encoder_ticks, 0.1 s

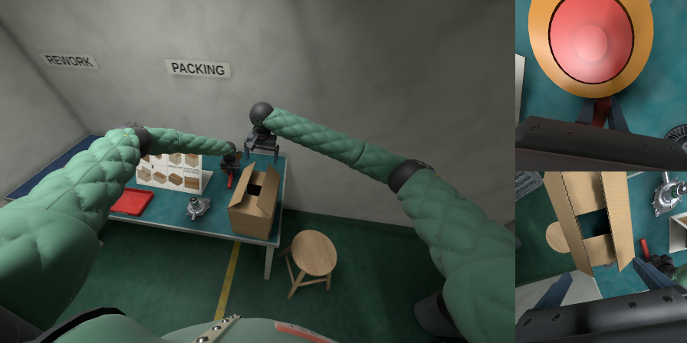R joints 65 23 -72 101 68 -102 82, 735 40 337, 0 0 -100, 17 99 0, 110. L joints 77 24 -121 59 99 -52 -142, 920 233 17, 0 0 -100, 5 -100 0, 22. Torso joints 917. Base. Head 5 46. Camera 150 8 877, 69 6 -72, 8 -100 0
2791,2307,1233,3203,2822,891,2984,110,2925,2320,666,2717,3175,1453,434,22,917,0,0,2048,2101,2569

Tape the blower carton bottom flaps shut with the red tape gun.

2791,2307,1233,3203,2822,891,2984,110,2928,2321,666,2721,3174,1451,438,0,917,0,0,2048,2102,2569
